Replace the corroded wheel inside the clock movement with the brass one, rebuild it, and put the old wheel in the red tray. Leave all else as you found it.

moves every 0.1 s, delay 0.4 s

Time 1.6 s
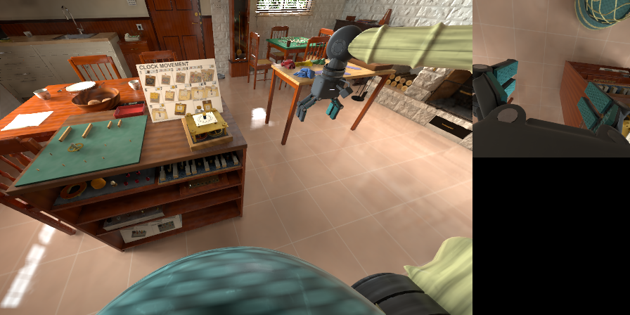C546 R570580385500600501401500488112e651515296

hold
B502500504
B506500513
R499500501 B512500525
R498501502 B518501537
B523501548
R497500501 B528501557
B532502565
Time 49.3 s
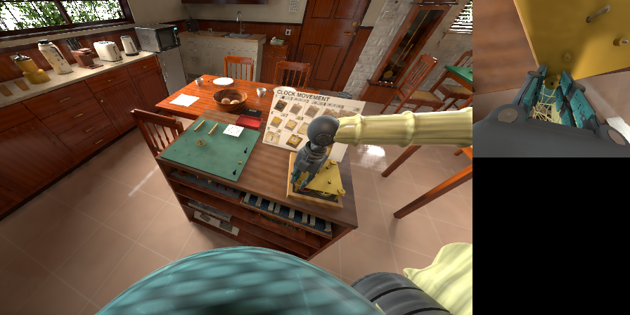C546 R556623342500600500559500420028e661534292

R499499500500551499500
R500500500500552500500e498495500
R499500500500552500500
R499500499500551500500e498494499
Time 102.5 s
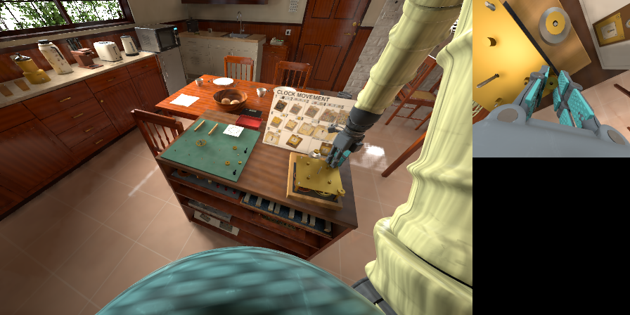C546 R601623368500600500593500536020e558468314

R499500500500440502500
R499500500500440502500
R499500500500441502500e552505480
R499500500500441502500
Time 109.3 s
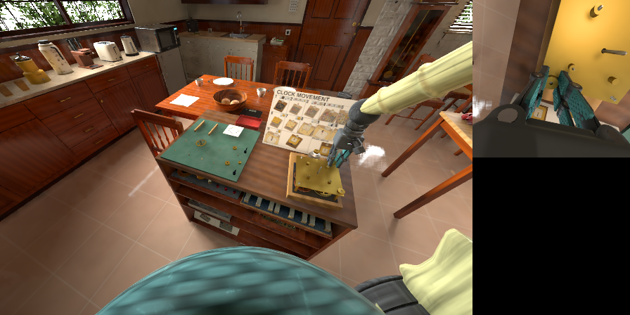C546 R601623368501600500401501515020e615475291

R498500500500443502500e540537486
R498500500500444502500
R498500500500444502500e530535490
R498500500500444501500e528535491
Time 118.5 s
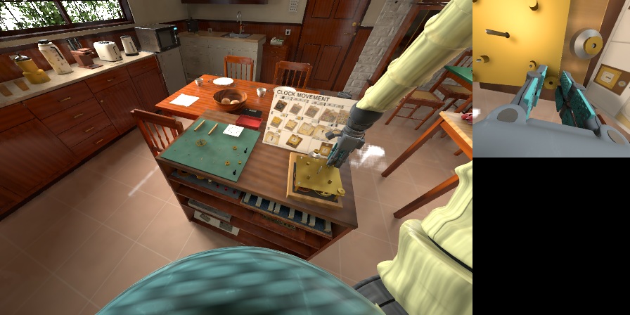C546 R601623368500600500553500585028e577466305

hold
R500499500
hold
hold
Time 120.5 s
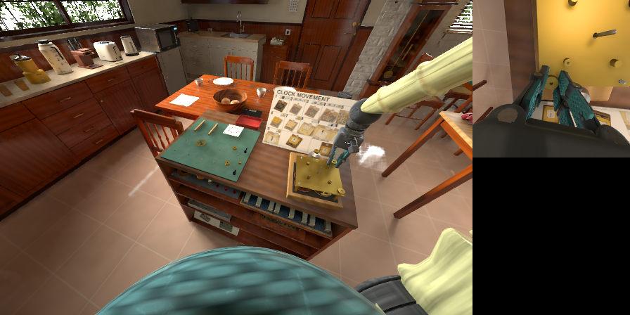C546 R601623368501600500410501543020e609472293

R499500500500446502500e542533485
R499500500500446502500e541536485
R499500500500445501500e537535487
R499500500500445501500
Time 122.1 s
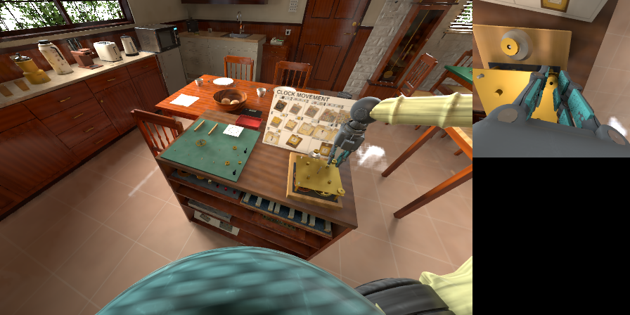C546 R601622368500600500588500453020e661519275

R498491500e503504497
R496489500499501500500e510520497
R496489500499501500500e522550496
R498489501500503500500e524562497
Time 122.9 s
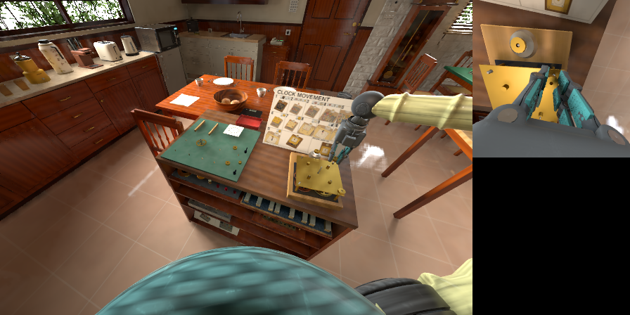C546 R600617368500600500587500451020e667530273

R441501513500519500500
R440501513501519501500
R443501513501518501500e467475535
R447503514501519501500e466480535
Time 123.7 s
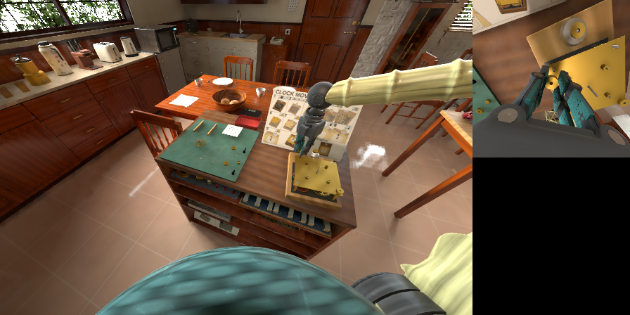C546 R562614377501600500556499417020e645513301

R446510513501519500500e451487534
R447511513501519500500e450490532
R450512514501519501500e449492529
R451513514501519501500e448495527
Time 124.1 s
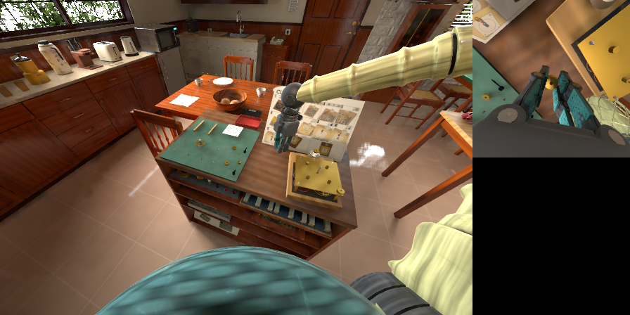C546 R541617384501600499530499405020e627505317

R449511514501519501500e448497525
R448511514500519500500e447499524
R450511514500518500500e447501521
R453512514501518500500e447500517
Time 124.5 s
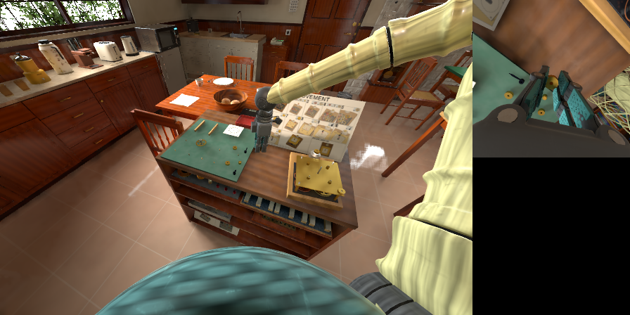C546 R519623390501600500502500400020e604500331

R458511512501516501500e449498512
R465510509501513501500e458499508
R475514507501511500500e468504508
R485520506501510500500e476508509
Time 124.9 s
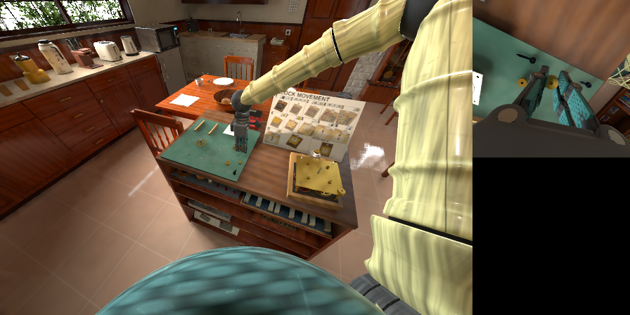C546 R497628395501600499475499403020e581500342

R493523504501508501500e484509508
R498522501501505500500e490509507
R500515499500502500500e494507505
R500507500e497503502
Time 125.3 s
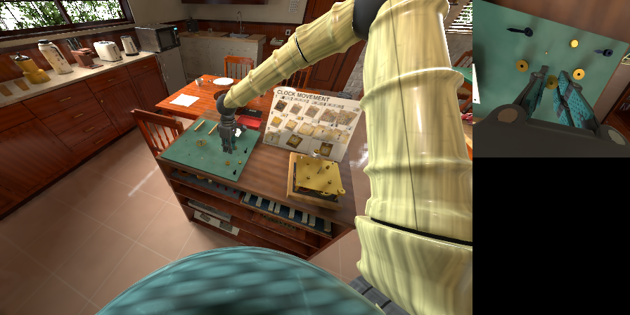C546 R483634399501600499457500410020e562501347

R500502500e500501501
hold
hold
R500500500
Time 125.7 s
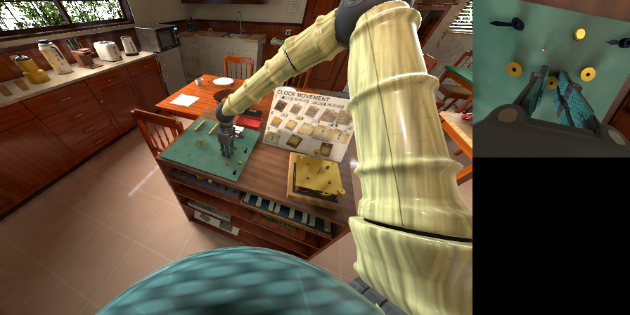C546 R482642399500600500451500413020e557505350

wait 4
R500500500500500500516
hold
hold
hold
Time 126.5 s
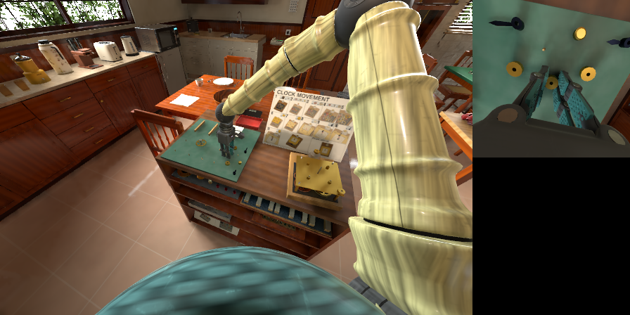C546 R482642399500600500451500413020e557505350

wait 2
R500495500
R500486500500502500500
R504478497500507500500
R511473492500514500500
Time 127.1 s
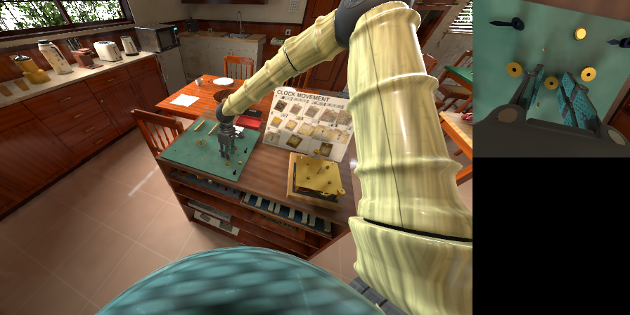C546 R482642399500600500451500413036e557505350

R521475486500521500500
R532481480500526499500e515470475
R540487475500528499500
R543488473500529500500
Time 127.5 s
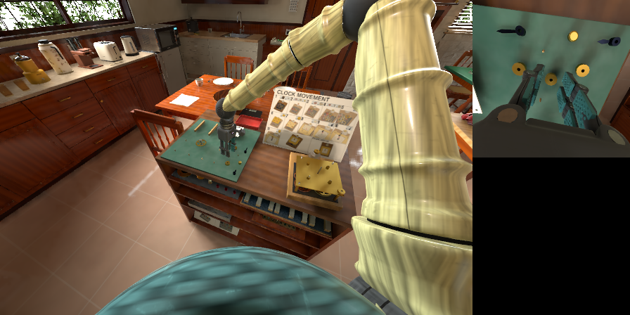C546 R483636398500600500445500417036e558501347

R543488473500530500500
R543488472499530499500
R543489472499530499500e512475468
R543488473499530499500
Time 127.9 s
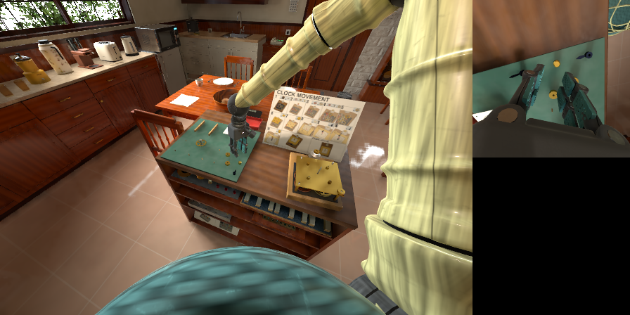C546 R498628389500600500417500445036e564488336

R544488473499530499500
R543488473500530499500
R543488472500529499500
R543488472499529499500e509481465
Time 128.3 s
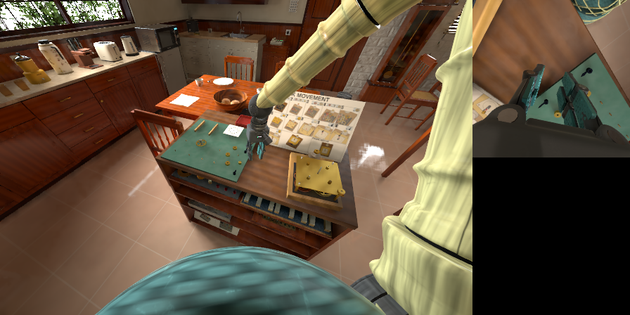C546 R517623378500600500401500487036e570476322

R544490473499530499500e509484466
R544491473499530499500e504484466
R543492472499530499500e502485467
R543492472499530499500
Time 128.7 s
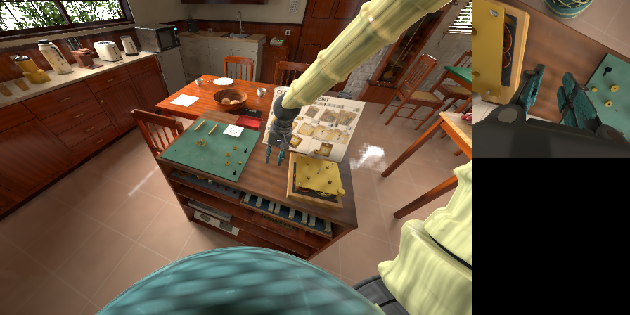C546 R537618366500600501405499531036e574465306

R544492473500529499500
R545492474500529499500
R544493473499530499500
R543493473499529499500e474489481
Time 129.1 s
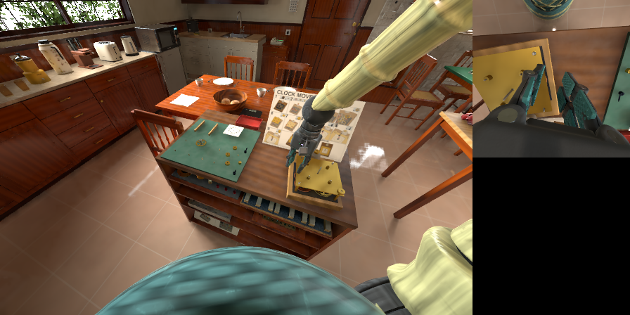C546 R556614354499600500429499570036e578458291

R541493475499528498500e457488490
R535493478499524498500e460492497
R529497482499520499500e473496502
R523505487499516499500e488501508
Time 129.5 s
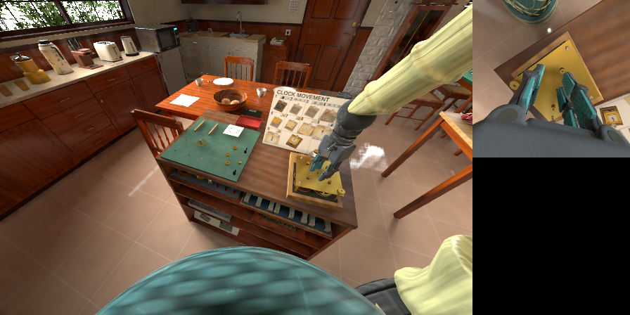C546 R575611342499600500467499594036e579454277

R516513492499513499500
R508518496500510499500
R502516498500506499500
R500509499500503499500
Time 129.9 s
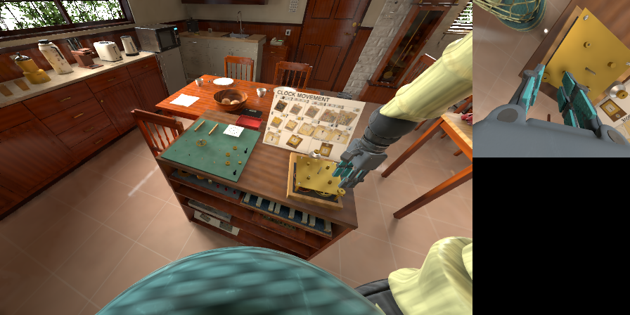C546 R590609333499600500501500600036e566450274

hold
hold
hold
hold
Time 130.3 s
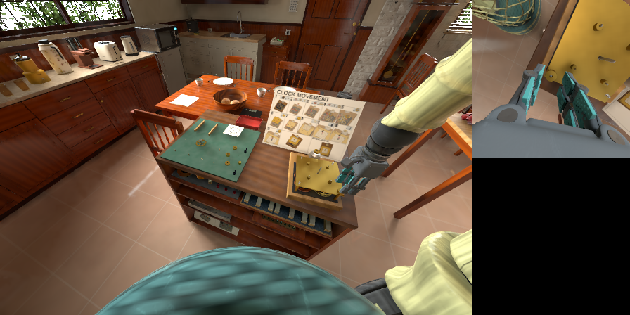C546 R593616331500600500513500599036e567452280

hold
R499500501
hold
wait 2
R500501499500520500493
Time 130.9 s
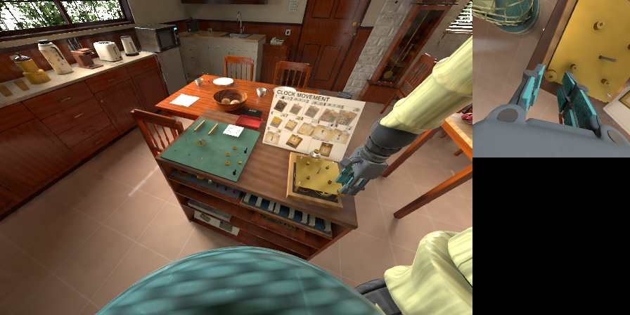C546 R593616332500600500514500599036e567453281

R499503499499541500500
R499504500499549499500
R499504500500550499500e470505520
R500504499500549499500
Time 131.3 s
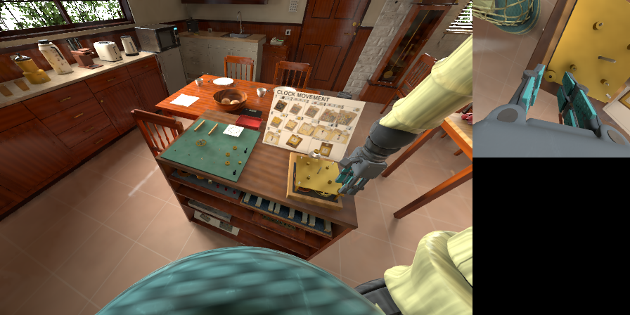C546 R593616332500600500514500599036e567453282

R501504498500546500500
R499508500500534500500
R499511500500519500500
R500511499500508500500
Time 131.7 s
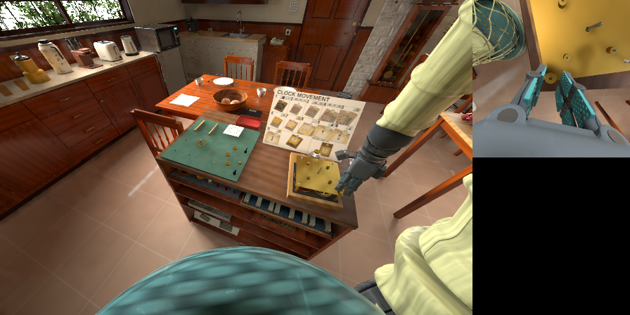C546 R593618332500600500573500568029e554455290

R501508499
R500504499
R499501500500500499483
hold
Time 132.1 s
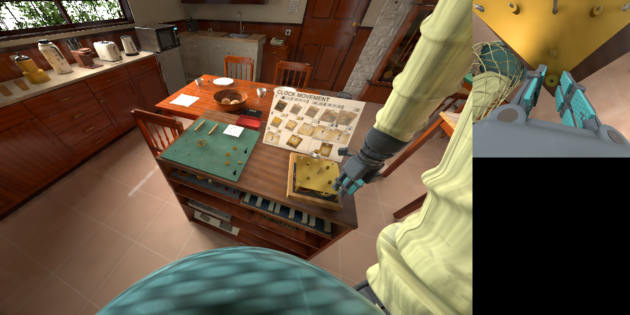C546 R593621331500600499597500523029e547458298

hold
hold
hold
hold
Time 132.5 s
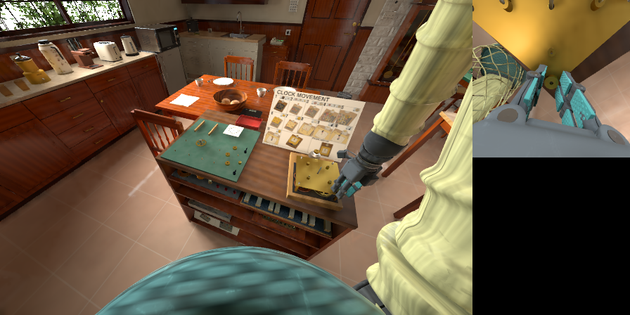C546 R593624331500600499598500521023e548459300

R500499500500476501500
R500499499500451501500
R500499499501442501500e542492478
R499499499501442502500
R499499499500442502500
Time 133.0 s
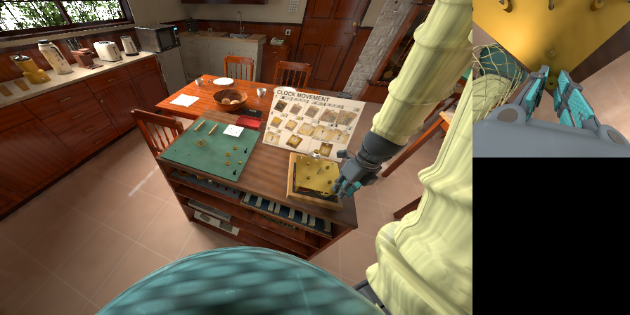C546 R593624331501600500598499521021e548459300

R499499499500442501500
R499499499500442501500e538500482
R499499499499442501500
R499499499499442502500
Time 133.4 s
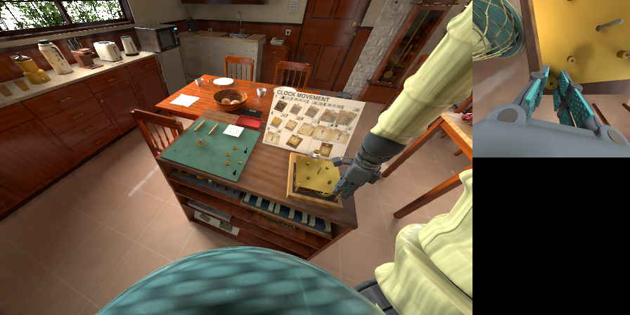C546 R593624331501600500553499585020e562456293

R499499499499443502500e541505480
R499499499500443501500
R499499499500443501500
R499499499500445501500e536508483
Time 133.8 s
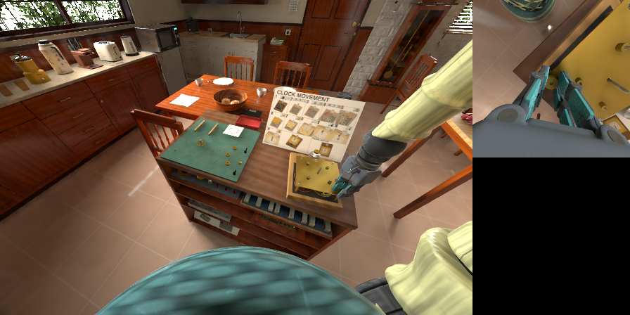C546 R593624331501600500469500595020e576456286

R499499499500448501500e521505490
R499499499500450501500e509502496
R499499499499450501500e504501498
R499499499499450501500e502501498
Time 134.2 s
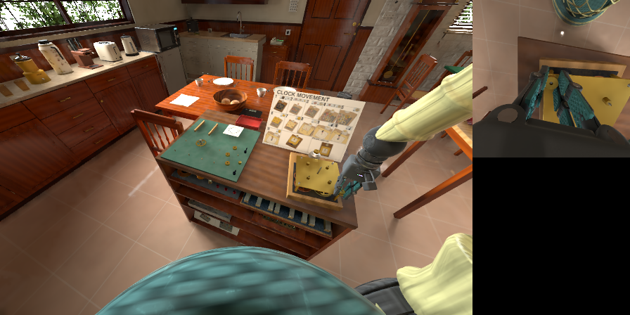C546 R593624331501600500408501538020e592458279

R499499499500450501500e501501498
R499499499500450501500e502501499
R499499499500450501500e503501499
R499499499499450501500e503501499
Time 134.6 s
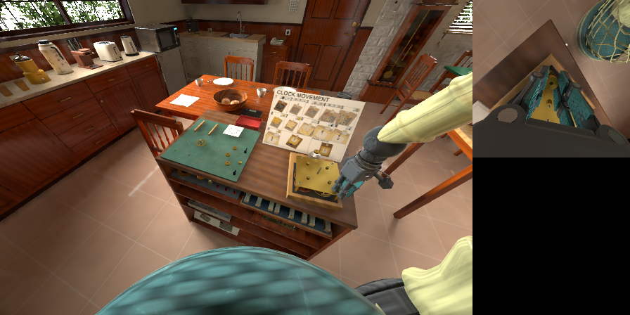C546 R593624331501600500407501462020e597459277

R499499499499450501500e503501498
R499499499499450501500e503501498
R499499499500462501510e503501499
R499499499499481501508
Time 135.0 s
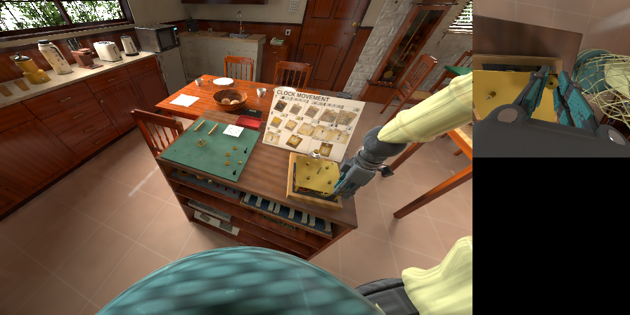C546 R593624331501600500459501409020e596459277

hold
R500500500500500500500
R500500500500514500500
R499500500500538500500
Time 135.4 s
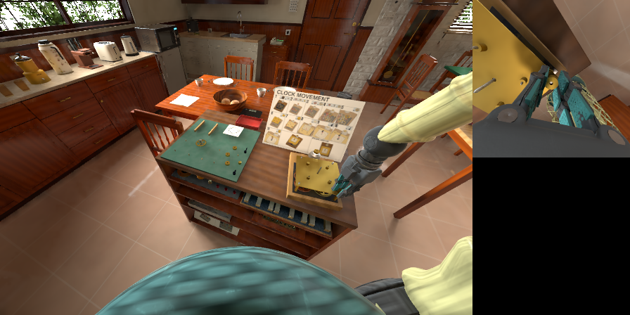C546 R593624331501600501527500404021e596459277

R499500500500554499500
R500499500500559499500
R500499500500559500500e462496517
R500500500500559500500
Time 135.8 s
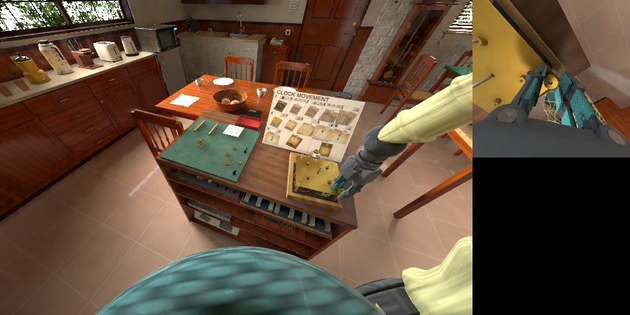C546 R593624331500600500523500403028e595459277

R500500500500559499500
R499499500500559499500
R500499500500559500500
R500500500500558500500
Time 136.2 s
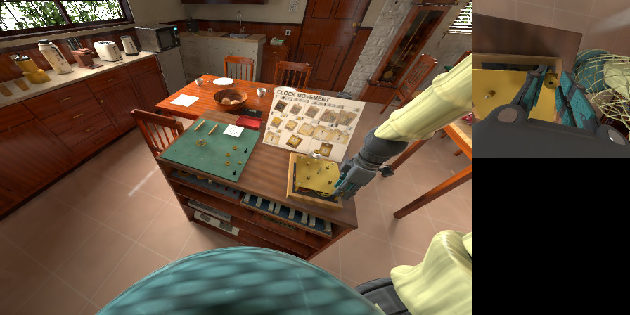C546 R593624331500600500442500419028e579456285

R500500500500559500500
R499500500499559500500
R499499500499558500500
R500499500500558499500e455512523
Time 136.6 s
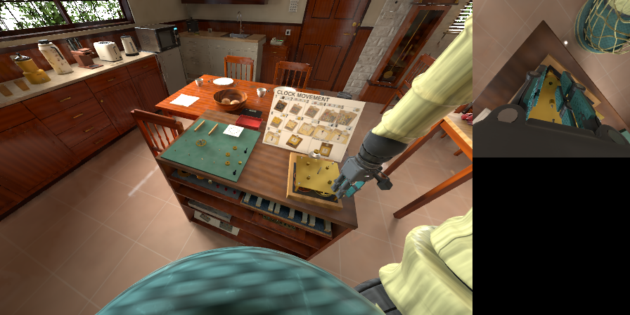C546 R593623331500600500400500495028e565456292

R500500500500559499500
R500500500500559499500
R500500500500558499500
R500500500500559500500e453527525
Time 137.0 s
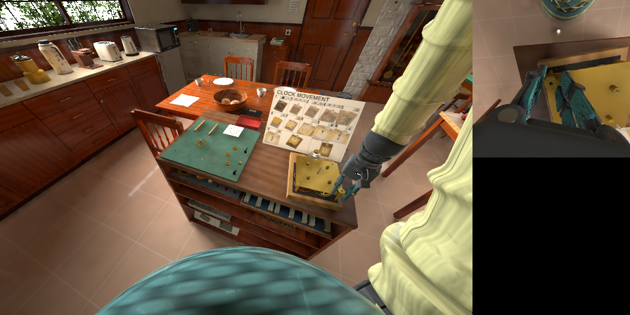C546 R593623331500600500434500575028e548459300

R500500500500555500500
R500500500500549499500
R500500499500545500500e486510508
R500500499500544500500e503498499
